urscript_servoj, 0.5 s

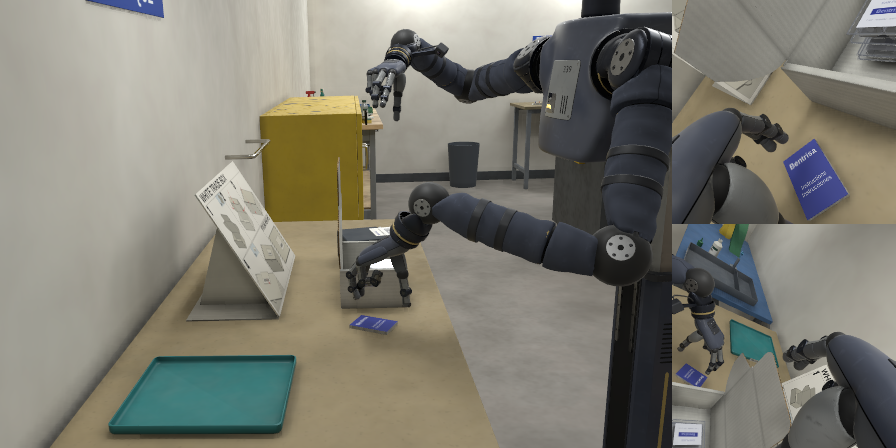R joints 45 74 -27 125 107 -57 -17, 440 -201 395, 17 30 -94, 47 81 34, 96, tips 15 -12 123, 23 106 124, 6 106 125, -10 40 66, -22 39 59. L joints 18 27 -30 104 35 -67 -2, 510 128 69, -1 -1 -100, -81 59 0, 87, tips 15 4 125, 24 -98 126, 7 -98 125, -10 -40 66, -22 -39 59. Torso joints 843. Base. Camera 679 1260 508, -7 -97 -25, -100 8 -3
servoj([0.7896, 1.2911, -0.4742, 2.1810, 1.8672, -0.9921, -0.2958]) # right
rq_move(0) # right
set_thumb([0.015, -0.012, 0.123]) # right
set_index([0.023, 0.106, 0.124]) # right
set_middle([0.006, 0.106, 0.125]) # right
set_ring([-0.010, 0.040, 0.066]) # right
set_little([-0.022, 0.039, 0.059]) # right
servoj([0.3101, 0.4735, -0.5319, 1.8114, 0.6046, -1.1715, -0.0294]) # left
rq_move(24) # left
set_thumb([0.015, 0.004, 0.125]) # left
set_index([0.024, -0.098, 0.126]) # left
set_middle([0.007, -0.098, 0.125]) # left
set_ring([-0.010, -0.040, 0.066]) # left
set_little([-0.022, -0.039, 0.059]) # left
set_torso([0.843])
set_base([0.000, 0.000, 0.0000])

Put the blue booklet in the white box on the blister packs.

servoj([0.7857, 1.2919, -0.4734, 2.1756, 1.8723, -0.9910, -0.3038]) # right
set_middle([0.005, 0.106, 0.125]) # right
set_little([-0.021, 0.039, 0.060]) # right
servoj([0.3260, 0.4131, -0.5542, 1.7583, 0.5146, -1.1568, 0.0205]) # left
rq_move(23) # left
set_little([-0.021, -0.039, 0.060]) # left
set_base([0.000, 0.000, 0.0001])
